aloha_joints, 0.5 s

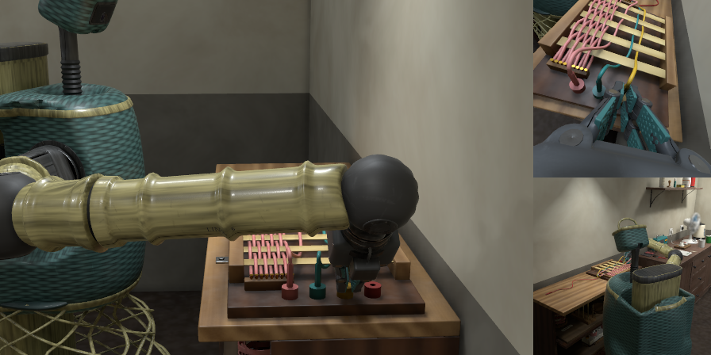R joints 111 58 75 66 -35 -104 -94, 779 -469 64, -24 67 -70, 94 34 0, 8. Torso joints 367. Base. Camera 925 -1334 432, -28 92 -26, 96 29 0
[1.933, 1.013, 1.308, 1.147, -0.617, -1.819, -1.647, 0.07, 0.367, 0.000, 0.000, 0.000]

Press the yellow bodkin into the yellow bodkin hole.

[1.925, 1.017, 1.301, 1.155, -0.619, -1.805, -1.657, 0.00, 0.366, 0.000, 0.000, 0.000]
